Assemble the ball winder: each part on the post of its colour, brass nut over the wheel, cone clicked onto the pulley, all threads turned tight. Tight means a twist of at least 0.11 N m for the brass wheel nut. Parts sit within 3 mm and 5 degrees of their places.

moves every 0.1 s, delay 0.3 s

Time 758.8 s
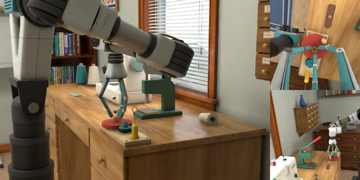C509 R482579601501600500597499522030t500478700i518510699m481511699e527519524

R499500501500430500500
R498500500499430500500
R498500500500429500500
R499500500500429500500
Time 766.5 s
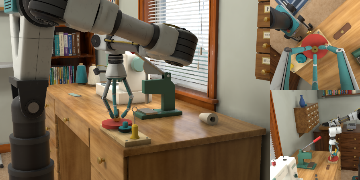C509 R483580601501600500567499575030t500479699i519511700m481511699e530509525

R499500500500435501500
R499501500500439500500
R499506500500457500500e504490496
R499510500500477500500
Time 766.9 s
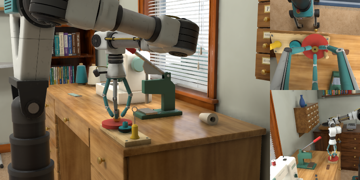C509 R482579601501600500496500600030t500479699i519511700m481511699e532503526

R499509500
hold
hold
hold
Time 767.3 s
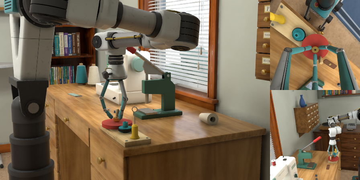C509 R483581601500600500443500582030t500479699i519511700m481511699e533499527

R498501501t500502500i497498499m502499500
R498502501500502500500t500504500i495497499m504497500
R498502501500511500500t500504500i496497500
R499501501500522500500t500503499i495497498m504497498
R499500500500531500500t500509496i487493495m511494495
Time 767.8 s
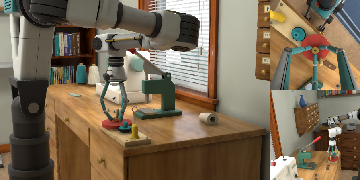C509 R483582601500600500442500582029t500479699i518511700m481511700e532499526

R499500500500534500500t500515494i480490491m518490492
R499500500500535500500i480490492m518490493
R498500501500534500500m517489493
R498499501500534500500t500513496
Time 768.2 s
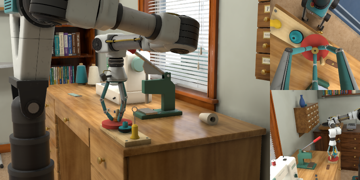C509 R482583601500600500460500592023t500482699i516509699m485509699e532502526

R498499501500534500500
R499499501500535500500
R499500501500535499500t500516495i479488491m521489492e500508494
R499500501500535499500t500514496i481489493m518490493
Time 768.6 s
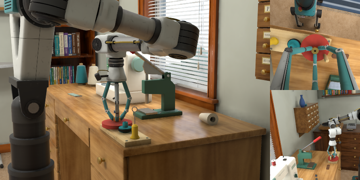C509 R482583601500600500499500600022t500482698i515509699m485508698e531506525

R499499501500534500500
R499499501500534500500t500516495i478488491m520489492
R499500501500532500500t500519493i475487489m523487490
R498500501500523500500t500521493i472486488m525485489
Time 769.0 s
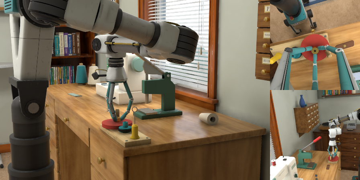C509 R482583601500600500540500592022t500482698i515508699m485508698e531509525

Rm524484489
R498499501500504500500
Ri471487488m524483489
hold
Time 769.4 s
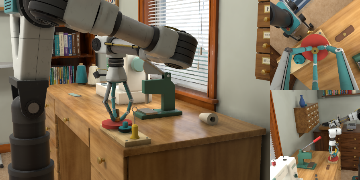C509 R482583601500600500570500571021t500482698i516507699m486509698e529512524

Rt500516494i478491491m518487492
Rt500505499i492497498m506495498
R498497501t500499500i501500500m499500500
R498493501t500499500m499501500
R498489501500497500500
R498490501500479500500
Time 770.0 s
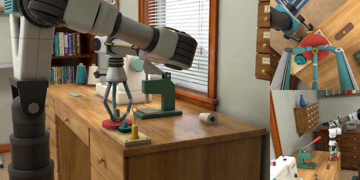C509 R482583601500600500573500569022t500482698i516507699m486509698e529513524

R499494500500459500500e507482498
R499498500500444499500i501502500m499500500
R499500500500438499500t500499501i501503501m498500501
R499500500500437500500t500498501m497500501
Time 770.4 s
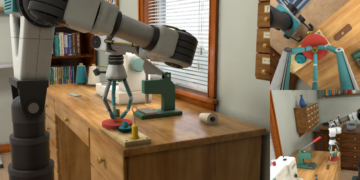C509 R482580601500600501569500573025t500481698i517507699m485510699e530511524

R499500500499437500500
R499500501500437500500
R499501501500440500500
R499506500500457500500
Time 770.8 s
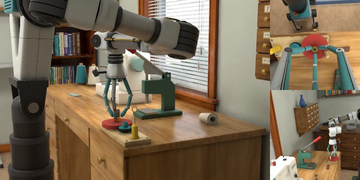C509 R482580601500600501507499600028t500480699i518510699m483510699e532504526

R499510500i500501500
R498509500
hold
hold
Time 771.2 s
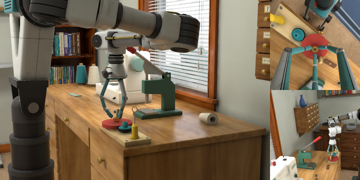C509 R482580601500600500442500581029t500479699i518510700m482510699e532500526

hold
R499501500t500502500i497498500m502499500
R500501500500501500500t500504500i496497500m504498500
R500501500500511500500t500504500e502500495
